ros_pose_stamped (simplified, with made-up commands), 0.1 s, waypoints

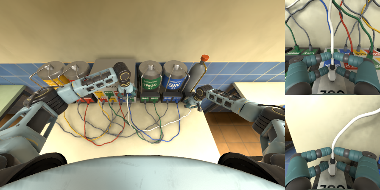R 477 -380 27, 4 0 -100, -3 100 0, 2, tips 19 -9 108, 19 10 109, -19 15 108, -19 -15 107. L 469 96 189, 4 1 -100, -2 100 1, 1, tips 19 8 109, 19 -9 108, -19 -15 108, -19 15 108. Base. Head 0 56. Camera 124 -1 717, 56 0 -83, 0 -100 0
right_pose: {position: {x: 0.4767, y: -0.3797, z: 0.0272}, orientation: {x: -0.017, y: 1.000, z: 0.000, w: 0.018}}
right_gripper: {position: 0.0023}
right_thumb: {thumb_x: 0.0185, thumb_y: -0.0086, thumb_z: 0.1085}
right_index: {index_x: 0.0186, index_y: 0.0099, index_z: 0.1087}
right_middle: {middle_x: -0.0186, middle_y: 0.0154, middle_z: 0.1077}
right_ring: {ring_x: -0.0186, ring_y: -0.0151, ring_z: 0.1075}
left_pose: {position: {x: 0.4694, y: 0.0962, z: 0.1888}, orientation: {x: -0.007, y: 1.000, z: 0.003, w: 0.018}}
left_gripper: {position: 0.0011}
left_thumb: {thumb_x: 0.0188, thumb_y: 0.0082, thumb_z: 0.1086}
left_index: {index_x: 0.0186, index_y: -0.0091, index_z: 0.1083}
left_middle: {middle_x: -0.0186, middle_y: -0.0152, middle_z: 0.1079}
left_ring: {ring_x: -0.0186, ring_y: 0.0153, ring_z: 0.1079}
base: {forward: 0.0000, left: 0.0000, turn_left: 0.000}
head: {pan: 0.000, tilt: 0.977}

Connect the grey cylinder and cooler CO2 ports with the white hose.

right_pose: {position: {x: 0.4878, y: -0.3793, z: 0.0288}, orientation: {x: -0.017, y: 1.000, z: 0.000, w: 0.018}}
right_gripper: {position: 0.0000}
right_thumb: {thumb_x: 0.0185, thumb_y: -0.0024, thumb_z: 0.1044}
right_index: {index_x: 0.0186, index_y: 0.0001, index_z: 0.1018}
right_middle: {middle_x: -0.0186, middle_y: 0.0074, middle_z: 0.1028}
right_ring: {ring_x: -0.0186, ring_y: -0.0072, ring_z: 0.1027}
left_pose: {position: {x: 0.4820, y: 0.0965, z: 0.1888}, orientation: {x: -0.009, y: 1.000, z: 0.005, w: 0.020}}
left_gripper: {position: 0.0003}
left_thumb: {thumb_x: 0.0185, thumb_y: 0.0033, thumb_z: 0.1054}
left_index: {index_x: 0.0186, index_y: 0.0000, index_z: 0.1019}
left_middle: {middle_x: -0.0186, middle_y: -0.0068, middle_z: 0.1027}
left_ring: {ring_x: -0.0186, ring_y: 0.0065, ring_z: 0.1026}
head: {pan: -0.007, tilt: 0.963}
